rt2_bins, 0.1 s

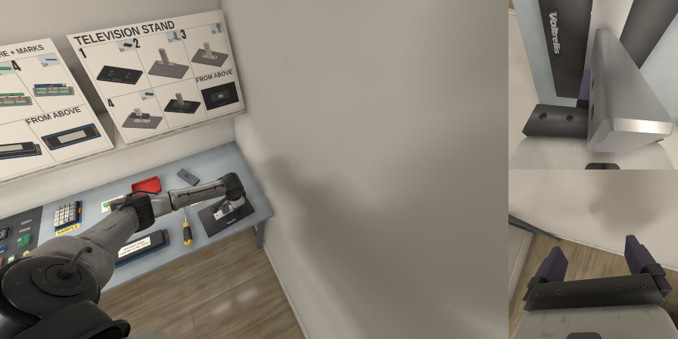R 171 -310 69, 77 2 -63, -1 -100 -5, 94. L 446 349 33, 0 0 -100, 33 94 -1, 8. Base. Head 40 56. Camera 215 46 863, 43 36 -83, 64 -77 0

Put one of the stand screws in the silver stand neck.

0 128 128 128 128 128 128 0 128 128 127 128 128 128 196 128 128 128 128 128
